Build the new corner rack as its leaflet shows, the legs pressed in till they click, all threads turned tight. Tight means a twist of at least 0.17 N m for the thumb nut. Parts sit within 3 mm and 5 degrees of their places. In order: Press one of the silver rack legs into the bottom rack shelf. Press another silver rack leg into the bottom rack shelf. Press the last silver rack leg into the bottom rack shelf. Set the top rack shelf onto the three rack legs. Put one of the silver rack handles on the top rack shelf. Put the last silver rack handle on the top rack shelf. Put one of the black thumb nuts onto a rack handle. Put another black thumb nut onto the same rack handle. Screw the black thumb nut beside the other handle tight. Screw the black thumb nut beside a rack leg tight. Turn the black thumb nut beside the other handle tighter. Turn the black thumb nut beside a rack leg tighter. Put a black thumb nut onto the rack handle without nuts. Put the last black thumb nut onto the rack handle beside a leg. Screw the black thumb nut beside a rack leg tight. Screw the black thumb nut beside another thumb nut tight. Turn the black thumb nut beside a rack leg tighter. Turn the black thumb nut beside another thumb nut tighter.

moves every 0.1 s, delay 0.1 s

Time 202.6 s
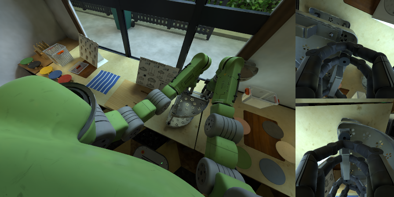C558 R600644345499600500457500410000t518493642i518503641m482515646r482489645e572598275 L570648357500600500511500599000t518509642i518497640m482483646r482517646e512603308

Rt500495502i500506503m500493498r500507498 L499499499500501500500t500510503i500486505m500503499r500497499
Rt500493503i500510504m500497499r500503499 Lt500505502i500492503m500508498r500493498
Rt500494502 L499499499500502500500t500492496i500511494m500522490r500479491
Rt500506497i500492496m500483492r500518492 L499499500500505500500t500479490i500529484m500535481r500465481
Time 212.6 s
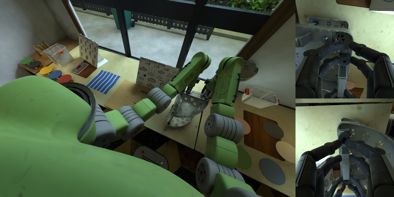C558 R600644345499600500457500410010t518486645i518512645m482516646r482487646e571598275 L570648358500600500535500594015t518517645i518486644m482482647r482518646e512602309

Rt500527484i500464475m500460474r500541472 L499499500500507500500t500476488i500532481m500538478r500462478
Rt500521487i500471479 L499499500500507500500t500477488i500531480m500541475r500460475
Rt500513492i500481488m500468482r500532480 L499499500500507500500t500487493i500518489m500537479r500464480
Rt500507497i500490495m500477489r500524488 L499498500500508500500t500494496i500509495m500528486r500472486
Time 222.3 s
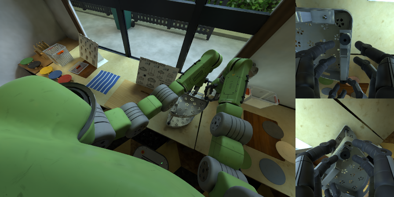C558 R609645344500600500528500404030t518477647i518523647m482523646r482477647e575593274 L579643355500600500543500590035t518525646i518474646m482474646r482526646e519596308

R498508500500490500500i500501500r500499500 L498500499500500500500t500496500i500504500m500504500r500495500
R498511499 Lt500496500i500504500m500504500r500495500
R499508499501499500500 Lt500496500i500504500m500504500r500495500
Lt500496500i500504500m500504500r500495500
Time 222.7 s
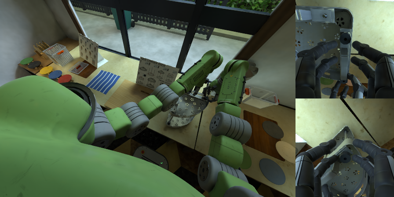C558 R609649344500600500538500407031t518477647i518523647m482523646r482477647e575595274 L580643355500600500543500590025t518520646i518479646m482479646r482520646e519596308

Lt500496500i500504500m500504500r500495500
Lt500496500i500504500m500504500r500495500
R498499499 Lt500496500i500504500m500504500r500495500
Lt500496500i500504500m500504500r500495500
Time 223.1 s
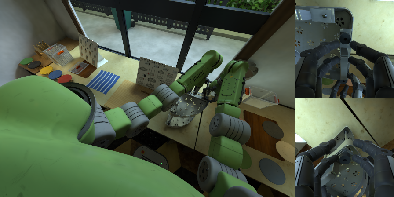C558 R609649344500600501538501407031t518477647i518524647m482523646r482477647e575595274 L579643355500600500543500590016t518515646i518483646m482483646r482514647e519596308

Lt500496500i500504500m500504500r500499500
R498499500 Lt500496500i500504500m500499500r500500499
Li500504500m500499500r500501499
R498499499 Lt500498499i500504499m500506498r500493498
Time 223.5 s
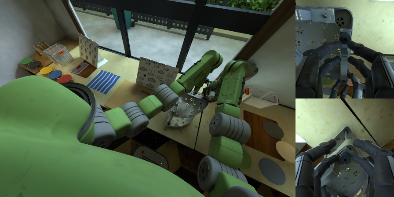C558 R608649344500600501538501407031t518477647i518524647m482523646r482477647e575595274 L579643355500600500543500590007t518511646i518488646m482484647r482515646e519596308

Lt500490495i500515493m500519492r500480492
Lt500482490i500526485m500531484r500469484
Rt500505500i500495500m500495500r500505500 Lt500480488i500528482m500535480r500465479
R498499499500501500500m500491500 Lt500486492i500521488m500531484r500469483
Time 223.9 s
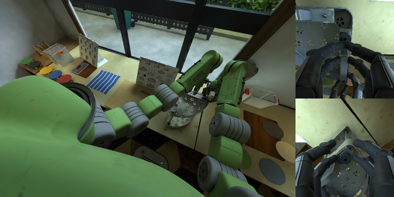C558 R608649344500600501538501407030t518477647i518523647m482523646r482477647e575595274 L579643355500600500543500590000t518505643i518495643m482486646r482512646e519596308

Rt500505500i500495500m500496500r500505500 Lt500493496i500511494m500522490r500478489
Rt500505500i500495500m500501500r500500499 Lt500500499i500501499m500512495r500488495
R499499497500511500500t500505500i500495500m500501500r500500499 Lt500506502i500493503m500504499r500495499
R500499494500533500500t500503498i500496498m500493498r500506498
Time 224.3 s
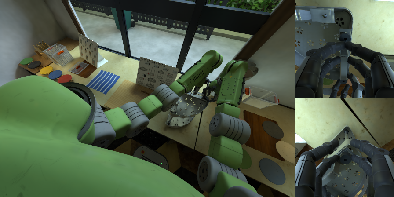C558 R608649344500600501531501405016t518484647i518517647m482521647r482479646e575596274 L579643355500600500543500590000t518508644i518494643m482485646r482513646e519596308

R499499491500548500500t500507496i500489495m500484495r500514496 Li500494502
R498499490500553500500t500511495i500483493m500477492r500521493 Lt500491495i500512493m500520491r500480490
R497499491499554500500t500511496i500484494m500478492r500520493 Lt500479488i500529482m500535480r500465479
R495499492499554500500t500506498i500490496r500520492 Lt500475484i500534476m500542472r500458471
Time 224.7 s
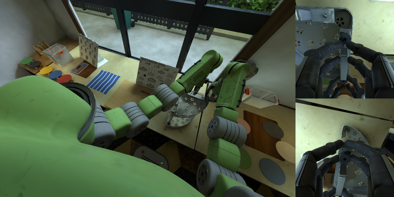C558 R608649341500600500456500410000t518493643i518505642m482517646r482483646e575601272 L580643355500600500543500590000t518506643i518495642m482486646r482512646e519596308

R493499493499554500500t500502500i500497499m500484494r500516495 Lt500482489i500526483m500538476r500462475
R492499494500554500500t500495502i500507503m500494498r500506499 Lt500489494i500517490m500530484r500470483
R493499496500542500500t500494502i500508503m500495498r500505499 Lt500495497i500508496m500522490r500479489
R495500498500521500500 Lt500502500i500498500m500512495r500488495
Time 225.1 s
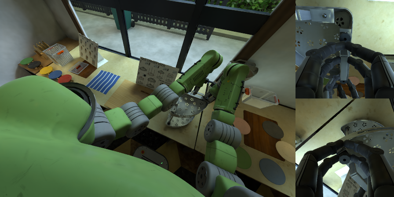C558 R606648338501600500407501463004t518489645i518509644m482519647r482481647e573606271 L579643355500600500543500590000t518506643i518495642m482486646r482512646e519596308

Rt500497501i500505501m500494498r500505498 Lt500507503i500491504m500504499r500495499
Rt500495501i500506501m500497499r500502499 Lt500507502
R498499501500499500500t500492501i500509501m500502499r500498499 Lt500499500i500501500m500511496r500487495
Rt500491501i500510502m500503500r500497500 Lt500485493i500521489m500527486r500471485
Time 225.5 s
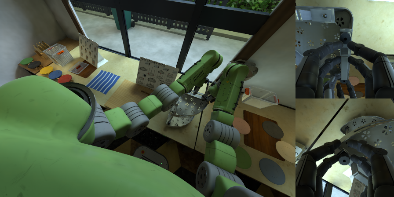C558 R606649338501600500405500468017t518483646i518516646m482520647r482480647e573606271 L579643355500600500543500590008t518512644i518489645m482486647r482514647e519596309

R498499500i500507501m500503499r500497500 Lt500474485i500535476m500540473r500458471
Lm500541473r500458471
Lt500486491i500520487m500534480r500465479
Lt500493496i500511494m500526487r500474486
Lt500499499i500502499m500516493r500483492
R499499498 Lt500506502i500492503m500507498r500493497
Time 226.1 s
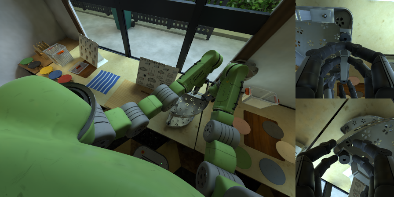C558 R606648338501600500405501467030t518477647i518523647m482523646r482477647e573606271 L579643355500600500543500590000t518506642i518496641m482486646r482512646e519596308

Lt500508503i500490504m500504499r500495498
hold
Lt500492496i500511495m500520491r500479490
Lt500478489i500529483m500534480r500464479
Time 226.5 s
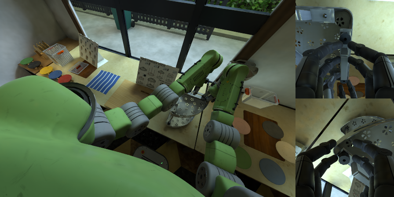C558 R606649338501600500405501467030t518477647i518523647m482523646r482477647e573606271 L580643355500600500543500590011t518514645i518487645m482485647r482513647e519596308

Lt500473484i500535476m500541472r500458471
Lt500483491i500523485m500537477r500462476
Lt500490495i500515492m500529485r500470484
Lt500497498i500506497m500520491r500479490
Lt500504501i500496502m500511496r500489496
R499499499500495500500 Lt500509503i500490504m500504499r500495499
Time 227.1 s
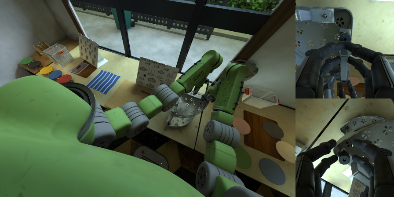C558 R606649338501600500406501467030t518477647i518523647m482523646r482477647e573606270 L579643355500600500543500590000t518506642i518495641m482486646r482512646e519596308

R502499501500478500500 Lr500495498
R505499503500462500500 Lt500498499i500502499m500513495r500486494
R505499504500454500500 Lt500483492i500522488m500529485r500470484
R504499505500453500500e504484506 Lt500473484i500536475m500542472r500458471e501500502
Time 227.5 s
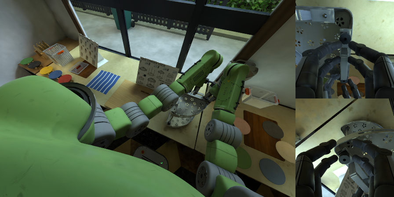C558 R608649339500600500425500433030t518477647i518523647m482523646r482477647e574603272 L580643355500600500543500590005t518511644i518490644m482486646r482513647e519596308

R503498506500453500500 Lt500479487i500529480
R501499506500457500500t500503500i500497500m500497500r500504500 Lt500487493i500519489m500533481r500466480
R499499503501475500500t500509500i500491500m500492500r500509500 Lt500494497i500510496m500525488r500475487
Rt500504500i500497500m500497500r500503500 Lt500501500i500501500m500516493r500484493
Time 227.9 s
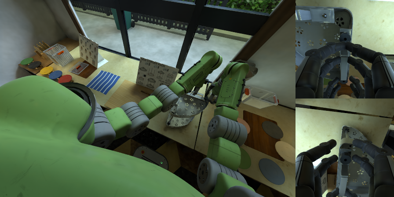C558 R609650342500600499481499402027t518478647i518522647m482522646r482478647e575599273 L579644355500600500543500590000t518506641i518496641m482486646r482512646e519597308

Rt500509497i500487495m500487496r500513495 Lt500507503i500491504m500506498r500494498
R499499499500500500500t500516492i500475488m500473488r500526487 Lt500508503i500490504m500504499r500495498
R499499499t500526486i500463477m500461477r500539476
Rt500521488i500471481m500460476r500539476 Lt500491496i500513494m500521490r500477489
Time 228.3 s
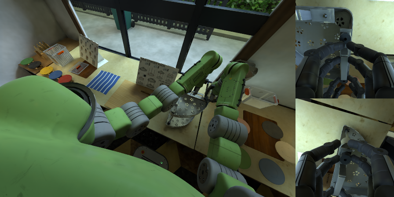C558 R609650342500600500483500401000t518492642i518504641m482518646r482484646e575599273 L580644355500600500543500590009t518513644i518488644m482485647r482514647e519597308

Rt500514492i500481488m500465480r500535480 Lt500477487i500531481m500536478r500463477
Rt500506496i500491495m500473487r500526487 Lt500474485i500535476m500541472r500458471
Rt500499499i500499500m500482493r500517493 Lt500483491i500523485m500537477r500462476
Rt500493502i500509504m500492498r500508498 Lt500490495i500514492m500529484r500470483
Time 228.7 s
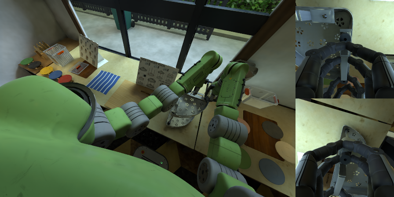C558 R609650342500600500483500401000t518492642i518503640m482518645r482484645e575599273 L580644355500600500543500590000t518506641i518496640m482487646r482512646e519597308

Rt500489504i500515506m500499500r500501500 Lt500497498i500505498m500520491r500479490
Rt500491503i500514505 Lt500504501i500496502m500510496r500488495
R499499498500503500500t500506497i500493496m500481492r500518492 Lt500509503i500489505m500504499r500495499
R498499498500506500500t500521490i500473484m500466482r500533482 Li500490504m500504499
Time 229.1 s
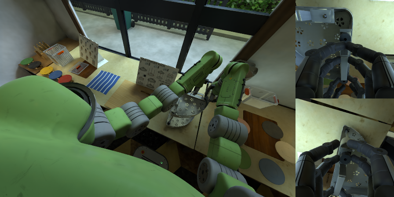C558 R609649342500600500483500402018t518482645i518515645m482520646r482482646e575599273 L579644355500600500543500590000t518508642i518494642m482486646r482513646e519597308

R498499498500508500500t500526486i500465478m500460475r500540475 Lt500498500i500502499m500513495r500486494
R499498498500508500500t500517491i500477485m500461476r500539476 Lt500483492i500523487m500529485r500470483
R499498498500508500500t500509495i500487493m500469484r500530483 Lt500472484i500536475m500541472r500458470
R499499497500508499500t500502499i500496499m500478491r500522490 Lt500479487i500529480r500458471
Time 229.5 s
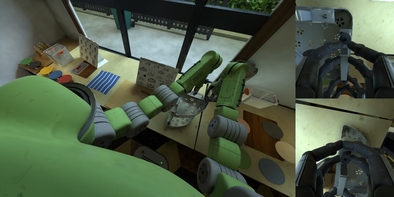C558 R609649342499600500472500404000t518493641i518502639m482517645r482485645e575600273 L580644355500600500543500590000t518507642i518496641m482486646r482512646e519597308

R499499497500509499500t500495501i500505503m500487495r500512495 Lt500487493i500518489m500533481r500466480
R499499497500509500500t500489504i500515506m500497499r500502499 Lt500494497i500510496m500524488r500474487
R499499497500508500500t500489504i500515506m500499500r500501500 Lt500501500i500500501m500515494r500483493
R499499498500508500500t500498501i500503501m500489496r500510496 Lt500507502i500491504m500505498r500493498
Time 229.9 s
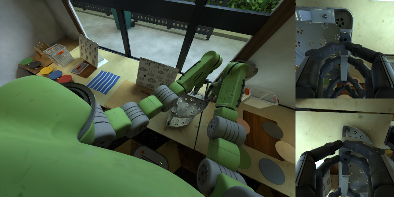C558 R609649341500600500460500408009t518485644i518510643m482519646r482483646e575601272 L580644355500600500543500590000t518506642i518496641m482487646r482512646e519597308

R498499498500508500500t500515493i500480489m500473487r500527487 Lt500508503i500490505m500504499r500495499
R498499498500508500500t500527485i500465477m500460475r500540475 Li500491503
R498499498500508500500t500522488i500471481m500461476r500539476 Lt500490496i500513494m500522490r500478489
R498498498500508500500t500512494i500484491m500465481r500535480 Lt500477488i500531481m500536479r500463477
